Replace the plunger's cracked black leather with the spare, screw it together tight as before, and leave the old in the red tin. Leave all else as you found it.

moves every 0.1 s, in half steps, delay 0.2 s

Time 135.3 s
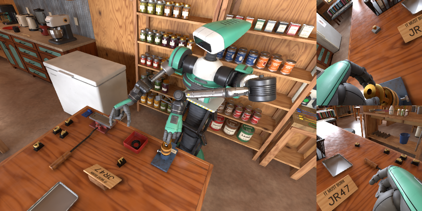C539 R460645391500578438400500501048t515503625i515590626m507543574r490541566l479540559e487651495 L523655380498600502526499597019t517470624i524436625m507436625r490457556l478458551e611578380

L501498501500602503500
L501498501500590503500
L501498501500584500500
L500500500499584499500e509562484
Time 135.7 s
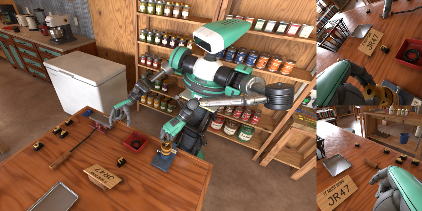C539 R460645391500578438400500501048t515503625i515590626m507543574r490541566l479540559e487651495 L523655380500600503591498542020t517470624i524436625m507435625r490457556l478458551e627584376

L501500501499586499500e495586482
L503500500500592500500e480592487
L504502498501600499500
L503502500500608497500
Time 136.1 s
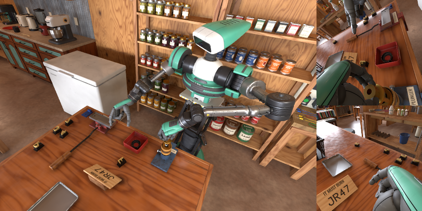C539 R460645391500578438400500501048t515503625i515590626m507543574r490541566l479540559e487651495 L523655380502600502599498485020t517470624i524436625m507435625r490457556l478458551e629596373

L503502500499614499500t501465483
L503502500499618499500e393514521
L503504500499620499500
L503502500499618499500e383490544
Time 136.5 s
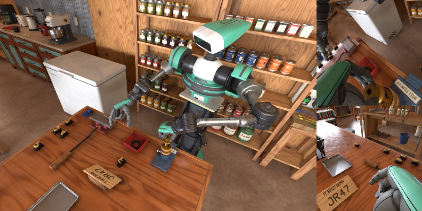C539 R460645391500578438400500501048t515503625i515590626m507543574r490541566l479540559e487650495 L523655380503600501564499423019t516470624i524436625m507435625r490457556l478458551e616607373

L503502500499618499500
L501502501496614499500
L501502501496606499500e414480557
L501502501496596499500e434454553
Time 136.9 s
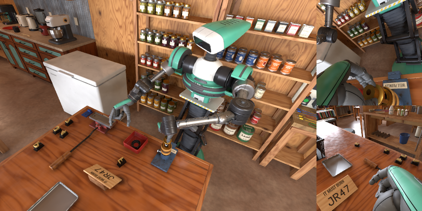C539 R460645391500578438400500501048t515503625i515590626m507543574r490541566l479540559e487651495 L523655379502600500497500400019t514471624i524437625m507435625r490457556l478458551e593607381

L500500500496566499500e457454540
L500500500496532499500
hold
hold
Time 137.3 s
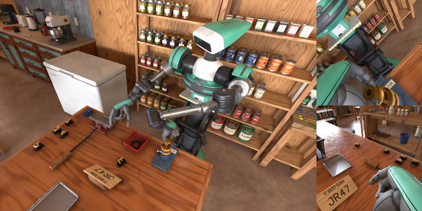C539 R460645391500578438400500501048t515503625i515590626m507543574r490541566l479540559e487650495 L523655379500600498433499426020t514472624i524438625m507436624r490457556l478458551e580600391

Lt504462483i498516493
L501502501t502474491i498511496m499512495
Lt500494498i499502499m500503499
L501502499500500500500t500501500i499499500m500499500
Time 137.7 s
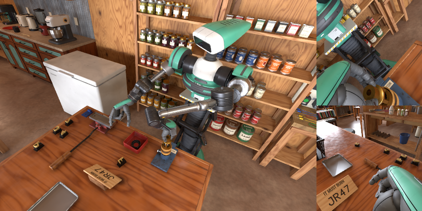C539 R460645391500578438400500501048t515503625i515590626m507543574r490541566l479540559e487651495 L523655379501600498428499431020t514472624i524438625m507436624r490457556l478458551e579600392

Lt500501500i500498500m500498500
L500502500t500501500i500498500m500498500
Lt500501500i500497500m500498500
Lt500506499i500493500m500494500r500501502l500501501
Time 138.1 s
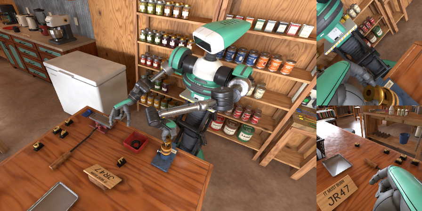C539 R460645391500578438400500501048t515503625i515590626m507543574r490541566l479540559e487651495 L523655379501600498428499431024t514474624i524437625m507434625r490457556l478458551e579600392

Lt501508500i500491501m500492501r500504504l501502505
Lt501505500m499495500r500501505l500501503
Li500496500m499498500r500501503l501502505
L500498500500486500500r500499504l500500503
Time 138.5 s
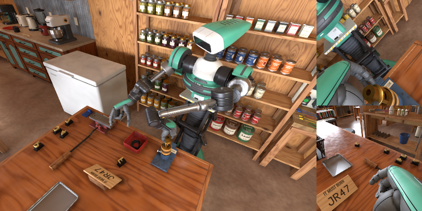C539 R460645391500578438400500501048t515503625i515590626m507543574r490541566l479540559e487651495 L523656379501600497428499431032t514478624i524431625m507430625r490458557l478458552e579600392

L500500500501446501500
L500500500501406501500r500499503l500500502e559498454
L501500499503386503500r500500502
L501498499503382503500e605484437
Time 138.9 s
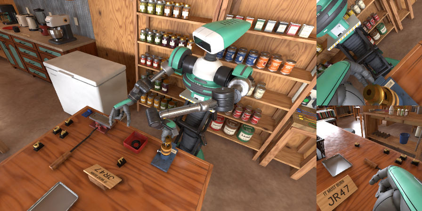C539 R460645391500578438400500501048t515503625i515590626m507543574r490541566l479540559e487651495 L523655380501600497439498421040t515481624i524426625m506426625r490459563l478460557e581600390

L503498500503382503500r500501501l501500501
L501498501502382504500r500501501e623474456
L500498503500382506500l501501501
L500496503500382506500e608458484
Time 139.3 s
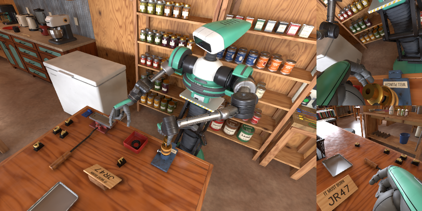C539 R460645391500578438400500501048t515503625i515590626m507543574r490541566l479540559e487651495 L523656379502600499503499400040t515481624i524426625m506426625r490459565l478460559e600598378

L499496501502384504500e591444500
L499496501502390504500
L500498503502400504500e529408530
L497496506500408503500
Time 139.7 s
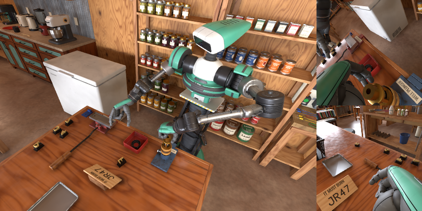C539 R460645391500578438400500501048t515503625i515590626m507543574r490541566l479540559e487651495 L523656380501600499581498442040t515481624i524426625m506426625r490460566l479461560e621590375

L497494503500420503500
L500496503500436503500e458404565
L501498501500448500500e470444543
L501500501501452499500e478472526
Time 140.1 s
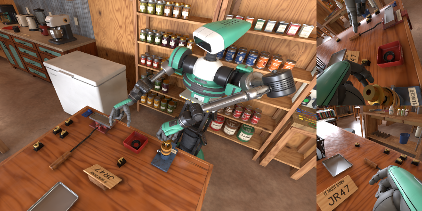C539 R460645391500578438400500501048t515503625i515590626m507543574r490541566l479540559e487651495 L523656380500600500600500503040t515481624i524426625m506426625r490460566l479461560e621569384

L501500499500450500500e481482520
L500500500501440501500e483496509
L496498502501422501500e481516491
L496500502501406501500e471538475
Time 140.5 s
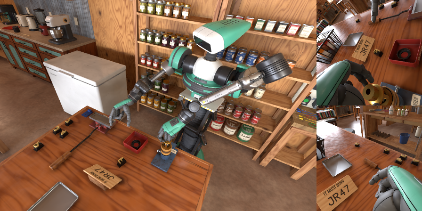C539 R460645391500578438400500501048t515503625i515590626m507543574r490541566l479540559e487651495 L523656380501600500594499534040t515481624i524426625m506426625r490460566l479461560e616560391

L497498500500394500500e455554472
L499500499500386500500
L501502501503382500500
L500500503501382501500e413536517
